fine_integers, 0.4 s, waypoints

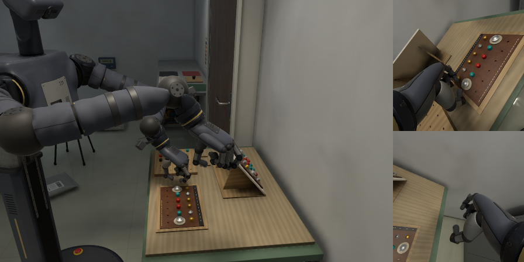R 701 -221 253, 0 0 -100, 100 0 0, 28, tips 16 17 107, 16 77 108, 6 43 74, -10 40 66, -21 39 59. L 528 20 44, 0 0 -100, -99 15 0, 11, tips 17 -29 106, 18 -65 108, 7 -44 73, -10 -41 63, -21 -40 58. Base. Camera 782 -857 625, -19 90 -39, 98 21 1
70099,-22069,25349,-22160,-22236,65,2809,1593,1690,10683,1600,7673,10783,643,4326,7408,-989,3987,6590,-2111,3872,5918,52751,2010,4429,-20483,23793,-23,1059,1746,-2852,10640,1776,-6470,10792,662,-4352,7272,-1020,-4058,6288,-2145,-3962,5758,0,0,0

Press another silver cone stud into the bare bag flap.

70086,-22042,25361,-22169,-22240,71,2837,1586,1657,10597,1602,7701,10778,644,4327,7419,-992,3992,6607,-2072,3897,5834,46598,16515,4611,-20489,23817,17,1055,1768,-2840,10658,1765,-6454,10760,663,-4332,7404,-1019,-4068,6589,-2123,-3909,5906,-4,0,3
